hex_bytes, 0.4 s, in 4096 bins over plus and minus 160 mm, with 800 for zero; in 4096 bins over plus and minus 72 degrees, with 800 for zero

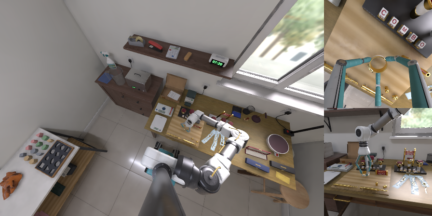R 268 1209 321, 0 100 0, 96 0 -29, 51, tips 0 -30 199, 28 16 199, -28 16 199. Base. Camera 1260, 0 91 42, 100 0 0

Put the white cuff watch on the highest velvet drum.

B078524A2803800759CB4800800800800800800800800800800800800
